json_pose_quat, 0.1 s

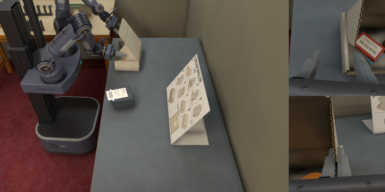R 505 -11 902, 98 -1 -19, -1 -100 0, 2. L 453 246 913, 69 -5 -72, -11 -99 -3, 57. Base. Camera 708 -1362 1873, -4 71 -70, 100 6 0
{"right": {"position": [0.505, -0.011, 0.902], "rotation": [0.003, 0.771, -0.003, 0.636], "gripper": 0.002}, "left": {"position": [0.453, 0.246, 0.913], "rotation": [0.005, 0.927, -0.056, 0.371], "gripper": 0.057}, "base": [0.000, 0.000, 0.000]}

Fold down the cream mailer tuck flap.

{"right": {"position": [0.505, -0.011, 0.901], "rotation": [0.001, 0.772, -0.004, 0.636], "gripper": 0.000}, "left": {"position": [0.454, 0.271, 0.928], "rotation": [-0.001, 0.931, -0.124, 0.345], "gripper": 0.066}}
